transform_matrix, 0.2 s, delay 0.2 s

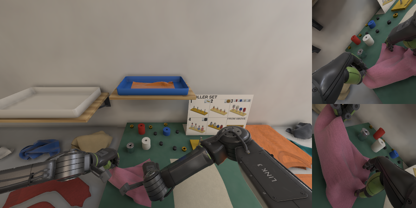R 373 40 15, 1 0 -100, 98 21 1, 73, tips 14 3 125, 21 88 126, 4 93 125, -12 92 121, -28 93 108. L 382 198 104, 3 -1 -100, -94 33 -3, 0, tips 15 -53 119, 22 -58 126, 4 -56 125, -12 -50 122, -28 -52 109. Base. Head 0 32. Camera 110 1 612, 85 0 -52, 0 -100 0
right matrix: -0.214 0.977 0.012 0.373 0.977 0.214 -0.001 0.040 -0.003 0.012 -1.000 0.015; gripper: 0.073; thumb: 0.014 0.003 0.125; index: 0.021 0.088 0.126; middle: 0.004 0.093 0.125; ring: -0.012 0.092 0.121; little: -0.028 0.093 0.108
left matrix: -0.334 -0.942 0.027 0.382 -0.943 0.334 -0.006 0.198 -0.004 -0.028 -1.000 0.104; gripper: 0.000; thumb: 0.015 -0.053 0.119; index: 0.022 -0.058 0.126; middle: 0.004 -0.056 0.125; ring: -0.012 -0.050 0.122; little: -0.028 -0.052 0.109
base: 0.000 0.000 0.000
head: 0.003 0.550

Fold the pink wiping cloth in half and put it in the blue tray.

right matrix: -0.211 0.977 0.024 0.375 0.977 0.211 -0.001 0.041 -0.006 0.024 -1.000 0.013; gripper: 0.045; thumb: 0.016 0.024 0.124; index: 0.021 0.081 0.126; middle: 0.004 0.087 0.125; ring: -0.012 0.087 0.121; little: -0.028 0.089 0.109
left matrix: -0.332 -0.943 0.027 0.383 -0.943 0.332 -0.007 0.198 -0.002 -0.028 -1.000 0.103; thumb: 0.021 -0.079 0.101; index: 0.019 -0.033 0.114; middle: 0.005 -0.043 0.119
head: 0.006 0.551
